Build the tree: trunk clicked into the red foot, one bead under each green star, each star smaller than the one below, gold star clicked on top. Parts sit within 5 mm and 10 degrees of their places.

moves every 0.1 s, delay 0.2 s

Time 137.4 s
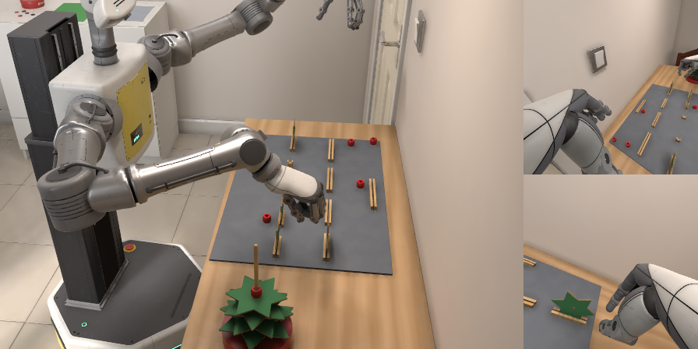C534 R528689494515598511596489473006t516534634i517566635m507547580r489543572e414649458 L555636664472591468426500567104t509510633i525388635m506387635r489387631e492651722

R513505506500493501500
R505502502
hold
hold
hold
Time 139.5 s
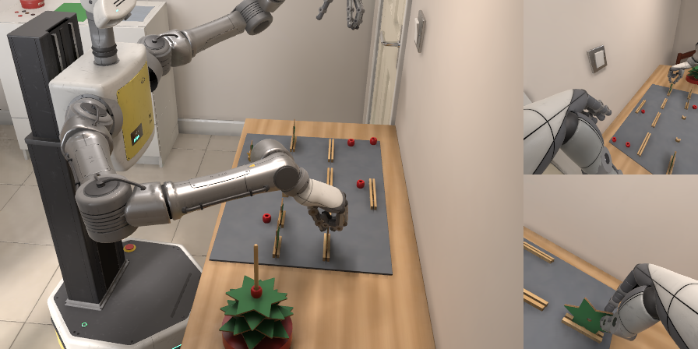C534 R538700500510599512599492487000t517540634i518561636m507547580r489543572e429658461 L554636664472590468426501567104t509510633i525388635m506387635r489387631e492651722

Rt500504499i501495499
Rt501514494i502485493m500500497r500501497
Rt502524489i504476488r500500497
Rt503527487i505474486m500500496r500500497
Rt503526488m500500497r500500497
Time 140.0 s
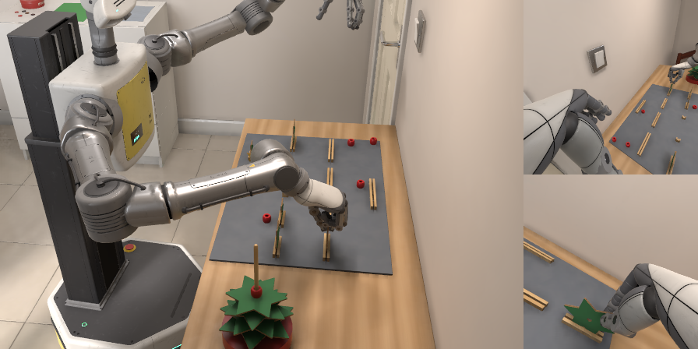C534 R538700500510599512599492487000t517543634i518557635m507547579r489544570e429658461 L555636664472590468426501567104t509510633i525388635m506387635r489387631e492651722

Rt503526488m500500497r500500497
Rt503526488m500500497r500500497
R499498501t503526488m500500497r500501497
Rt503526488m500500497r500501497
Rt503526488m500500497r500501497
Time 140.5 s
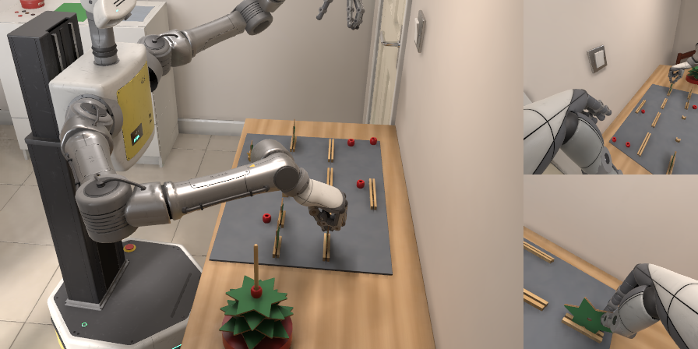C534 R538700500510599512599492487000t517544634i518557635m507547573r489543565e429658461 L555636664472590468426501567104t509510633i525388635m506387635r489387631e492651722

Rt503526488m500500497r500501497
Rt503526488m500500497
R499495500t503526488m500501498r500501499
R499489500t503526488r500502499
R497484499502503501500t503526488m500501499
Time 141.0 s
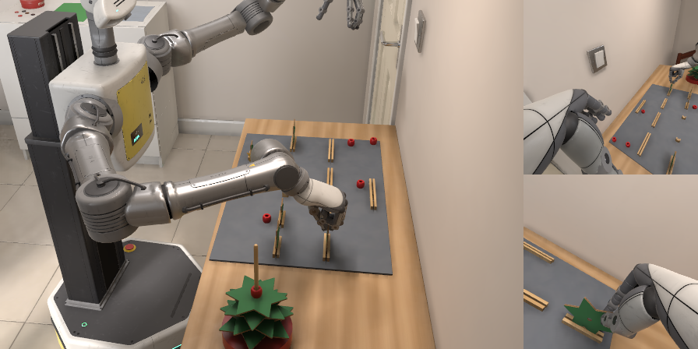C534 R538700500510599512599492487000t517544634i518557635m507548569r489545561e429658462 L555636664472590468426501567104t509510633i525388635m506387635r489387631e492651722

R493482498506509503500t503526488
R487480495511516505500t503526488
R479477490515521507500t503526488
R473473485517523508500t503526488
R469471483518523507500t503526488
